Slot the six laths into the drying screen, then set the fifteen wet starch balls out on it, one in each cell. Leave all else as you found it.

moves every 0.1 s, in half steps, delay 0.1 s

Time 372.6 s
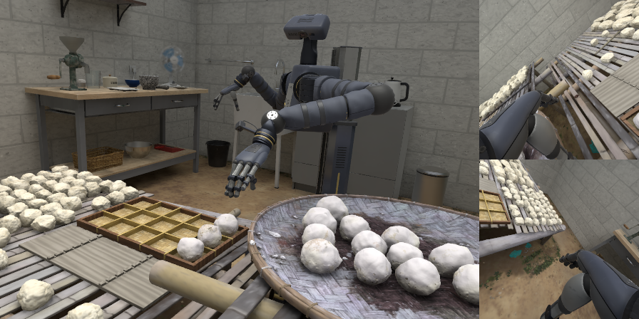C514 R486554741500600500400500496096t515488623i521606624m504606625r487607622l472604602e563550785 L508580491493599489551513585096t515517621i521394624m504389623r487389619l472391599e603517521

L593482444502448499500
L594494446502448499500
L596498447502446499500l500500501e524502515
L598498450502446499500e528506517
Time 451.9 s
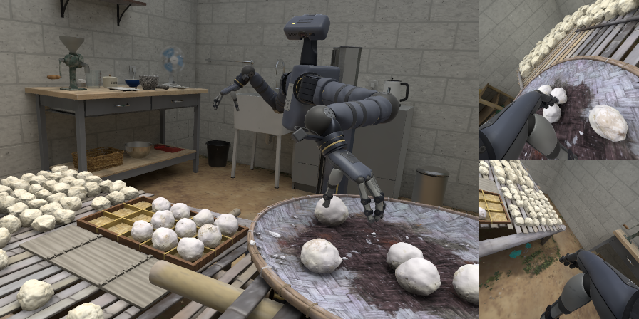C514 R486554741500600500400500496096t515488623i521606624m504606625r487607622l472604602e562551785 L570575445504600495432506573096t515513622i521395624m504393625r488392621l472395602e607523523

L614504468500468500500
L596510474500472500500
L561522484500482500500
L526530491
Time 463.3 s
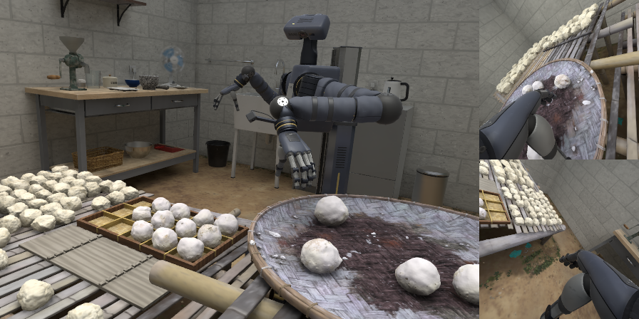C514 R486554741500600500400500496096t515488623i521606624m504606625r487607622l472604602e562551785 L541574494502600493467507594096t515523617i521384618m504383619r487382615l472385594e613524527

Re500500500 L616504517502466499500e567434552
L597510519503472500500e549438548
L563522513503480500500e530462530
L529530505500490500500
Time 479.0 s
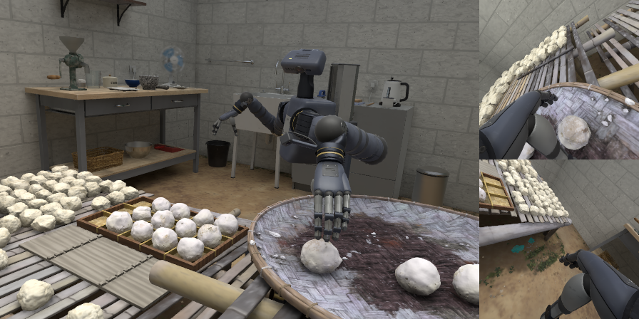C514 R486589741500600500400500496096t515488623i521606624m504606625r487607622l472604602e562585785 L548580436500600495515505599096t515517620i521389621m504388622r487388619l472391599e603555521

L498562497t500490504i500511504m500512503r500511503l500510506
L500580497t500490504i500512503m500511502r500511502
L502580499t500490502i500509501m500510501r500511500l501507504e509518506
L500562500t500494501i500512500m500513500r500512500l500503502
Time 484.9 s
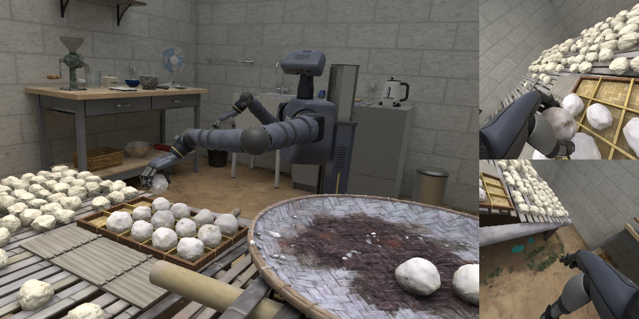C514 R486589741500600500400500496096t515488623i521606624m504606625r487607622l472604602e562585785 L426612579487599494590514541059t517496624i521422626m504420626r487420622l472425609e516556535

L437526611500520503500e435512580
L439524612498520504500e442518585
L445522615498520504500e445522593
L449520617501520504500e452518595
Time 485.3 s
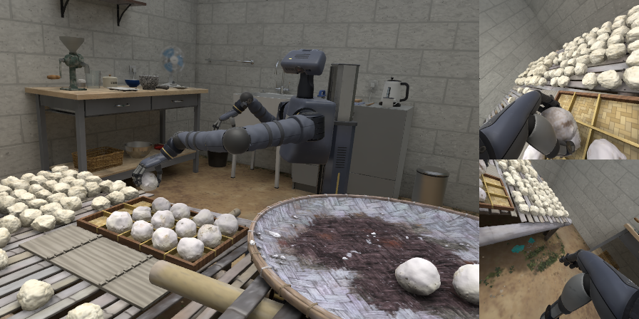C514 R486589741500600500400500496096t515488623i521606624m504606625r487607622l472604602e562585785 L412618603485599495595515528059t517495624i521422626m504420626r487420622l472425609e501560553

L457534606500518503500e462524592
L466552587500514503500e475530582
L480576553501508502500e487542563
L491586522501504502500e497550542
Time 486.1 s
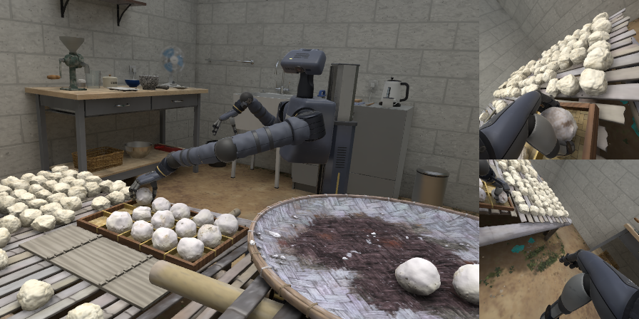C514 R486589741500600500400500496096t515488623i521606624m504606625r487607622l472604602e562585785 L403644626483599498597517515059t517495624i521422626m504420626r487420622l472425609e493574580

L500516500
L502504499
hold
hold
hold
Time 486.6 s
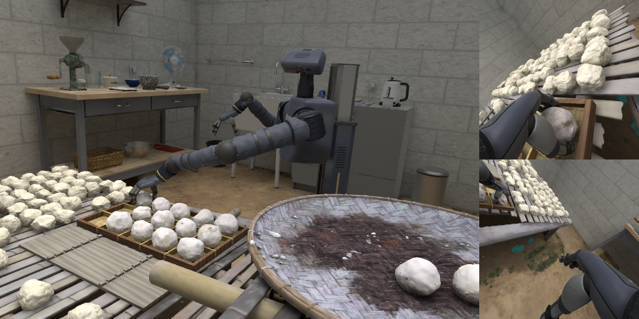C514 R486589741500600500400500496096t515488623i521606624m504606625r487607622l472604602e563585785 L403648626483599498597517515059t517495624i521422626m504420626r487420622l472425609e494577582

hold
Lt499490500i500503499m500502499r501499500l500498500
L499492498t498503500i500489500m500489500r501487500l500485498
L500470500t498516498i500473498m500480500r501479500l499476495
L500444500t499521496i500472496m500475498r500474497l500474493
L500418497t500519495i500478495m500480497r500481497l501482493e492454473
L503402490500498500500t500510497m500487497r500488497l501489494e493446468
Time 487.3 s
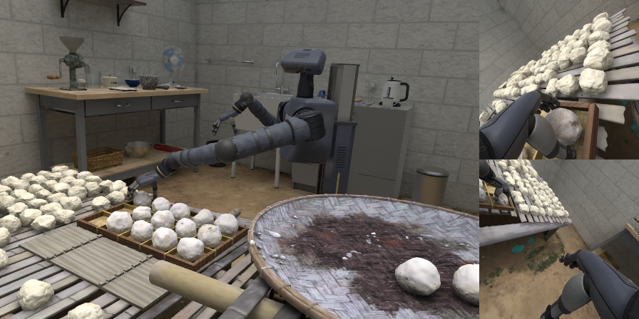C514 R486589741500600500400500496096t515488623i521606624m504606625r487607622l472604602e563585785 L403641626483599498597517515093t515508623i521399624m504401626r488399622l471402605e493574580

L514402462500494500500e503446445
L527418429500490500500t500501500r500498499e514456426
L536444399500484500500e531464408
L543466382500480500500
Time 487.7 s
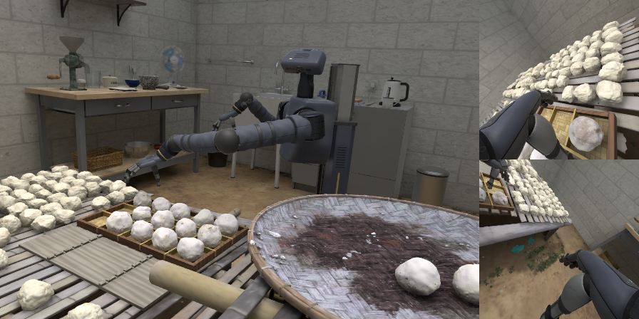C514 R486589741500600500400500496096t515488623i521606624m504606625r487607622l472604602e562585785 L406622618482598497596518519096t515518620i521389621m504388623r488388619l472391599e494563568

L551476376499480498500
L556474376499480498500
L562470380500480500500e566476412
L566468382500480500500
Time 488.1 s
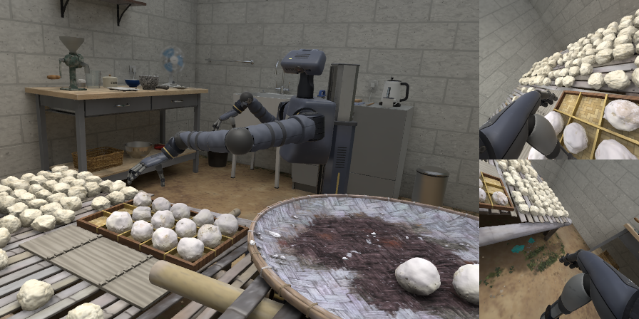C514 R486589741500600500400500496096t515488623i521606624m504606625r487607622l472604602e562585785 L416615592483598494592518533096t515518620i521389621m504388623r488388619l472391599e505559547

L569466387500480500500
L575464390499480498500
L576462392499480498500e585476437
L578460395500480500500
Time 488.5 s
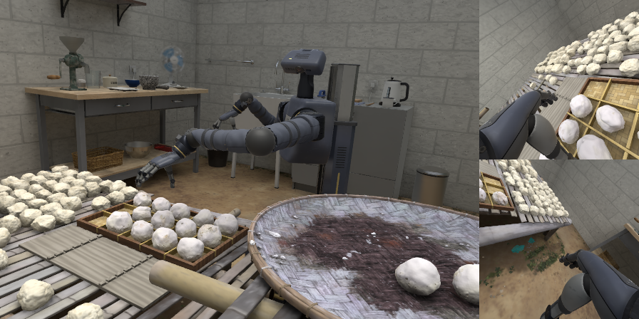C514 R486589741500600500400500496096t515488623i521606624m504606625r487607622l472604602e562585785 L431607568483598491586519547096t515518620i521389621m504388623r488388619l472391599e522555530

L581460398500480500500
L585460400499480498500
L586458402499480498500
L587458403500480500500
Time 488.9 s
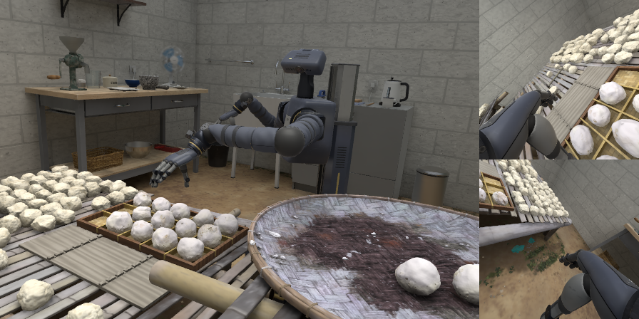C514 R486589741500600500400500496096t515488623i521606624m504606625r487607622l472604602e562585785 L449598545484598489578519559096t515518620i521389621m504388623r488388619l472391599e543551519

L588458405500480500500
L590460406497480500500
L590462406497480500500
L591462405500480500500
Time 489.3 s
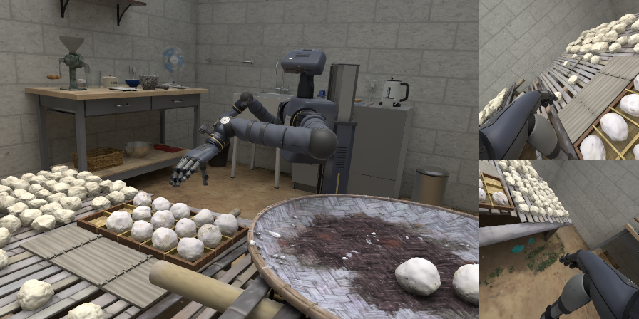C514 R486589741500600500400500496096t515488623i521606624m504606625r487607622l472604602e562585785 L468589524486598486569520570096t515518620i521389621m504388623r488388619l472391599e566551515

L591464405500480500500
L590464404500480500500e587512514
L590466404499478498500e576520517
L591470402499478498500
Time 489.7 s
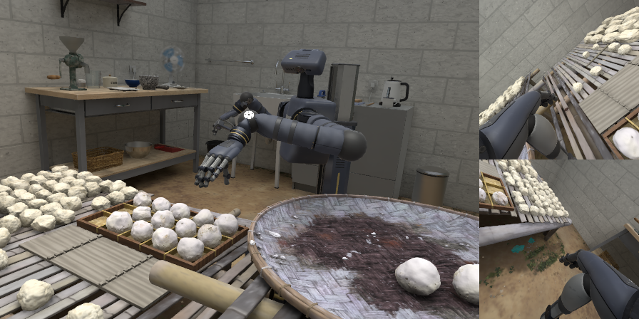C514 R487589741500600500400500496096t515488623i521606624m504606625r487607622l472604602e562585785 L488581503488598484557520579096t515518620i521389621m504388623r488388619l472391599e587552516

L591474402498480501500
L594476403498480501500
L594480406497480500500
L594484406499480498500
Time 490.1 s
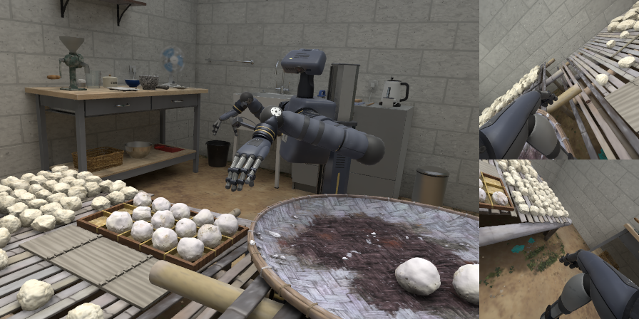C514 R486589741500600500400500496096t515488623i521606624m504606625r487607622l472604602e562585785 L508575482490598481544521587096t515518620i521389621m504388623r488388619l472391599e602555521

L597490406499478498500e537514519
L601496408498478501500
L605500410498478501500
L607500413497478500500
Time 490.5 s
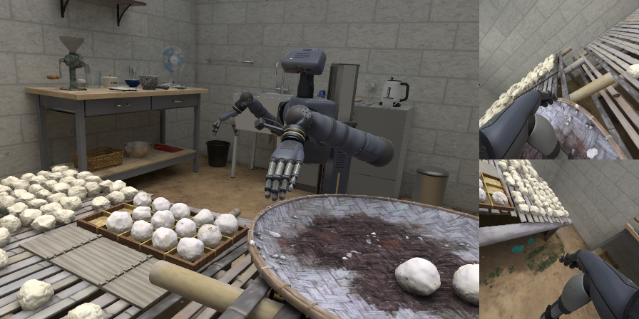C514 R486589741500600500400500496096t515488623i521606624m504606625r487607622l472604602e563585785 L529573462493598480530521593096t515518620i521389621m504388623r488388619l472391599e611557525

L608500417497480500500
L609500422497480500500
L614500425497478500500e516504511
L615498430497478500500e510504507
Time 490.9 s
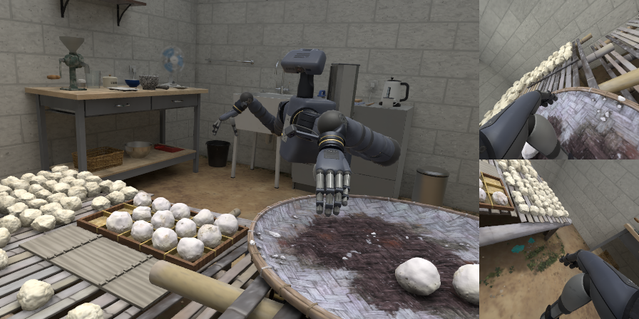C514 R486589741500600500400500496096t515488623i521606624m504606625r487607622l472604602e563585785 L553573443496598478515522596096t515518620i521389621m504388623r488388619l472391599e616557529

L619498434499480498500e506504505
L621500438499480498500e504496502
L622500442498478501500e502494503
L625500447497478500500
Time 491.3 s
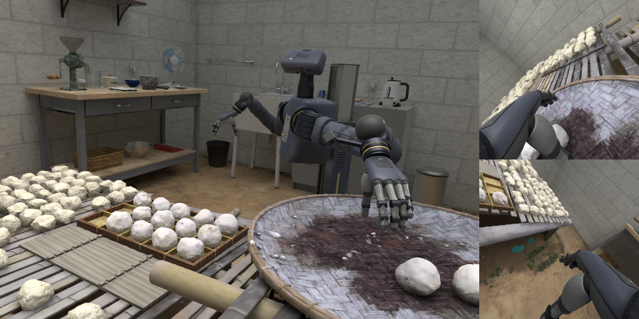C514 R486589741500600500400500496096t515488623i521606624m504606625r487607622l472604602e562585785 L579573429500597477500523597096t515518620i521389621m504388623r488388619l472391599e618557530

L626498451497480500500
L627500458499480498500
L616502464499480498500
L600508469497482500500
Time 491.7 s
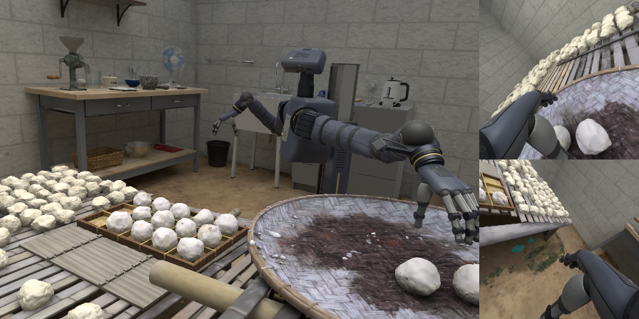C514 R486589741500600500400500496096t515488623i521606624m504606625r487607622l472604602e563585785 L607573418503597477485523596096t515518620i521389621m504388623r488388619l472391599e617554528

L564522479
L530530490499496498500
L509522496
L500508497499498498500
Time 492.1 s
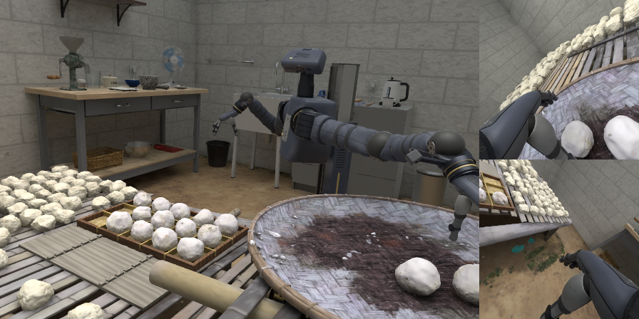C514 R486589741500600500400500496096t515488623i521606624m504606625r487607622l472604602e563585785 L622578414505597477477523594096t515518620i521389621m504388623r488388619l472391599e613553526

hold
L498498501
hold
hold
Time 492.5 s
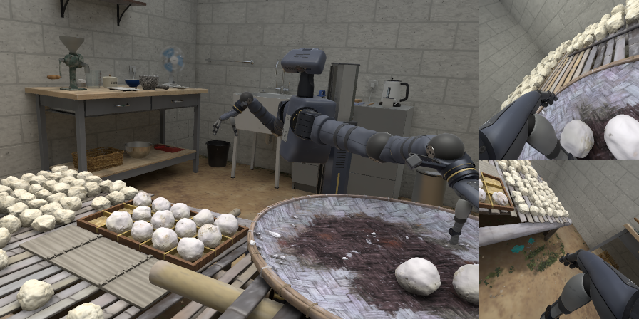C514 R486589741500600500400500496096t515488623i521606624m504606625r487607622l472604602e563585785 L622579413506597477476524594096t515518620i521389621m504388623r488388619l472391599e613554526

L499528496t500496502i500503502m500505502r500504502l500507504
L500558493t500488504i500511504m500513502r500512503l500513507
L500578493i500511504m500512502r500512503
L500580497t500491502i500510502m500510501r500510501l500510504
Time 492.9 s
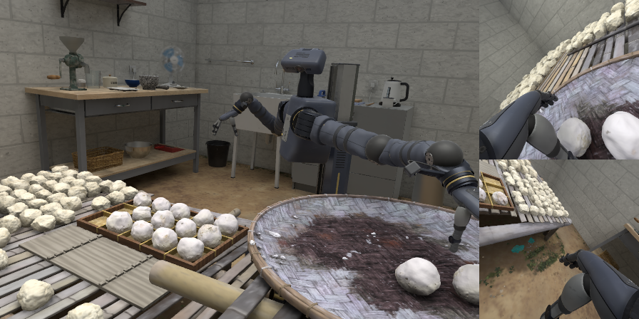C514 R486589741500600500400500496096t515488623i521606624m504606625r487607622l472604602e563585785 L622585413506597477476524594096t515514622i521392623m504393624r488392620l473399604e612557526

L501562502i500509501m500512501r500512500l500512502
L501540502i500513500m500513500r500512500l499506501
L500520500t499499500i500513500m500512500r500512500l499503500
Lt499491500i500512500m500506500r500511500l500501500
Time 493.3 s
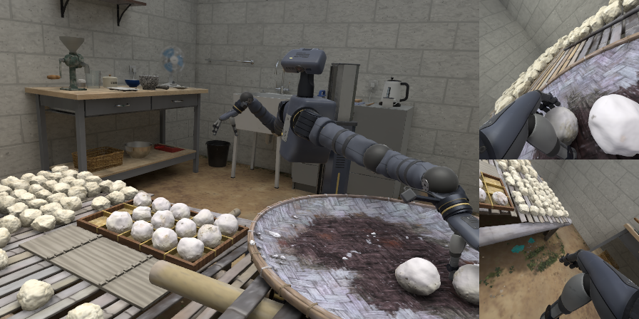C514 R486589741500600500400500496096t515488623i521606624m504606625r487607622l472604602e563585785 L623598413506597477476524594082t516505624i521407625m504409625r488408621l473415610e612563527

Lt500486500i500506500m500505500r500505500l500502500
Lt500487500i500505500m500505500r500504500
Lt500489500m500505500
Lt500495501m500502500r500505500l500503500
Lt500490501i500506500m500504500r500505500
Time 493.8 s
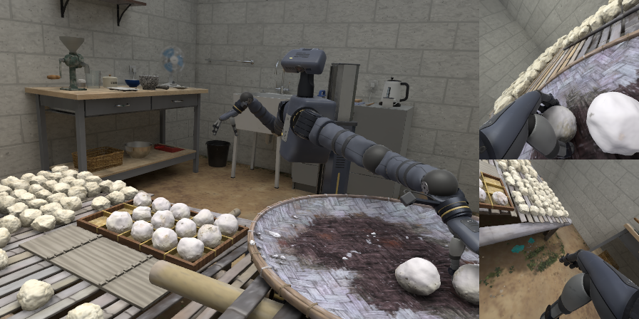C514 R486589741500600500400500496096t515488623i521606624m504606625r487607622l472604602e563585785 L623599412506597477476524594067t515497624i521416625m504414625r488417622l472418609e612564527

Lt500486500i499508499m500505499r500505500
Li499508500
L498494501
L498480501r500502500l500501500
L500458500
L500426500
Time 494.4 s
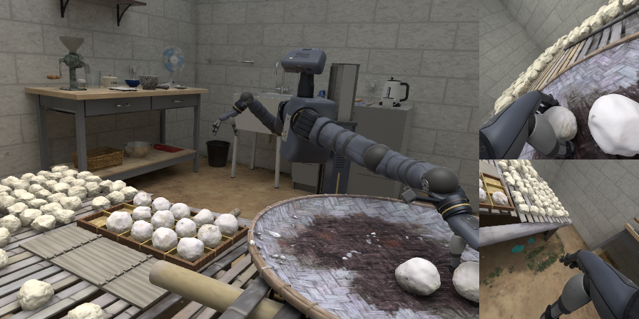C514 R486589741500600500400500496096t515488623i521606624m504606625r487607622l472604602e563585785 L623597412506597477476524594063t516495624i521417626m504416625r487418622l472420609e612563527

L498404501i500507500
L498402501
L498422501
L498458501i500507499m500504500
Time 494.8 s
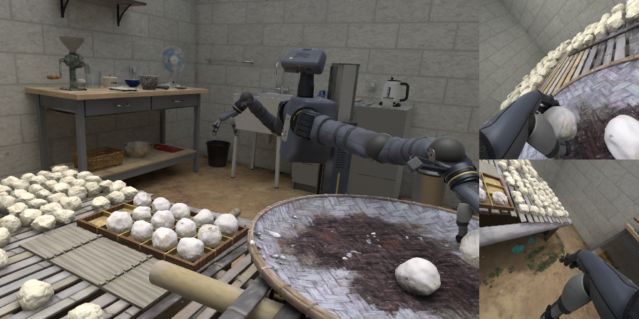C514 R486589741500600500400500496096t515488623i521606624m504606625r487607622l472604602e563585785 L622578412506597477477524594063t516494624i521417626m504416625r487418622l472420609e612554525

hold
Lt500487500i500507499l500501500
Lm500504500
hold
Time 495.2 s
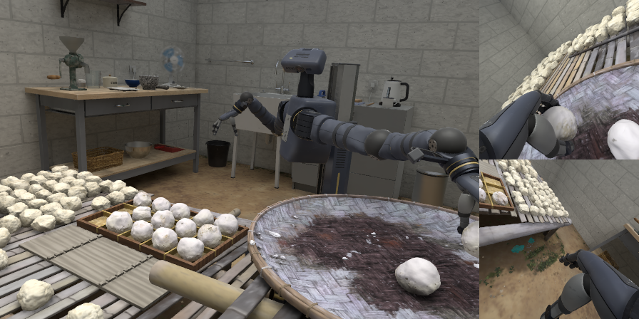C514 R486589741500600500400500496096t515488623i521606624m504606625r487607622l472604602e563585785 L622575412506597477476524594062t516494624i521418625m504416625r487418622l472421609e611551525

Li500507500
L501496502
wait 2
L474498509500504500500
L445498520500510500500
L413498531500514500500
L393498541500518500500
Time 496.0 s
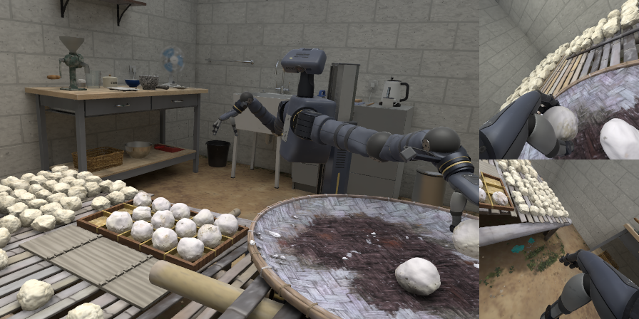C514 R487589741500600500400500496096t515488623i521606624m504606625r487607622l472604602e563585785 L617575414505597476480524595062t516494624i521418626m504416626r487418622l472421609e614554527

L380498547500520500500e525518519
L376498549500522500500e517510512
L377496556500522500500
L379496562501522502500
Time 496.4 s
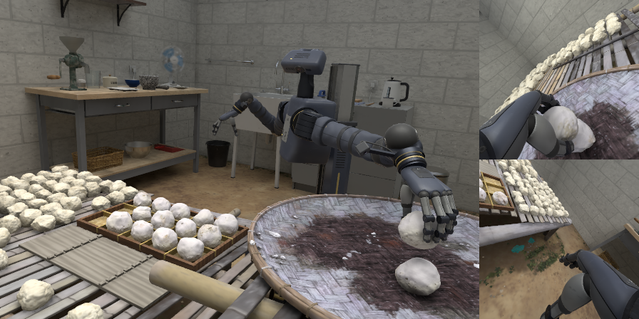C514 R487589741500600500400500496096t515488623i521606624m504606625r487607622l472604602e562585785 L592575424502597475493525597062t516494624i521418626m504416626r487418622l472421609e619558531

L381496566501522502500
L384496569500522500500
L386496572500522500500
L390498577501522502500
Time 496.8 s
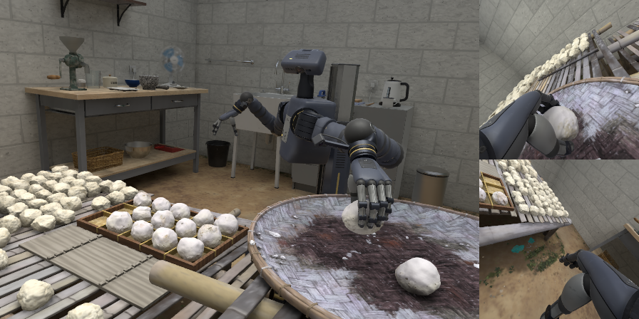C514 R486589741500600500400500496096t515488623i521606624m504606625r487607622l472604602e562585785 L566575438498597474509526596062t516494624i521418626m504416626r487418622l472421609e620560531

L391498581501522502500e484504489
L393496584500520500500e479504486
L397496586500520500500e478496484
L398498588503522500500e477494483
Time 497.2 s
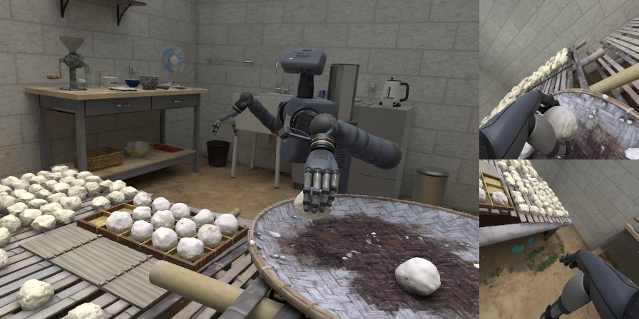C514 R486589741500600500400500496096t515488623i521606624m504606625r487607622l472604602e562585785 L542575455494597475524526594062t516494624i521418626m504416626r487418622l472421609e618560530

L400502589503522500500e466496478
L401506591500522500500
L404512591500522500500
L405516590500520500500m500504499
